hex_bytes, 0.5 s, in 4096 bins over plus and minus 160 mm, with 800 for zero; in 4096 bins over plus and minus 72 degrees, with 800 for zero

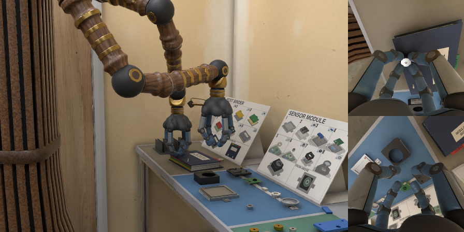R 168 365 1643, -1 100 1, 90 0 43, 40, tips 0 -30 179, 30 0 179, 0 29 178, -30 0 179. L 16 473 1896, 1 100 0, 55 0 84, 21, tips 0 21 179, 21 0 179, 0 -20 180, -20 1 179. Base. Camera 525, 0 16 99, 100 0 0

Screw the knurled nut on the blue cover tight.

800804802800800800CB88008008008008008008008008008008008007FC8047FA809804B7DFB88007B27B977480679C8088B77968BA7F678D800800800
